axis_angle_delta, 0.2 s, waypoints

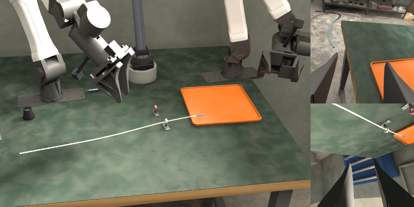R 291 -121 120, 43 58 -69, -77 63 5, 36. L 280 350 118, 84 -44 -32, -45 -89 5, 75. Camera 1134 -260 642, -81 22 -54, 26 97 1

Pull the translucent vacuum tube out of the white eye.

right position: -0.1 2.9 -2.0; rotation: -0.74 -0.05 0.67 18.5
left position: 0.0 0.0 0.0
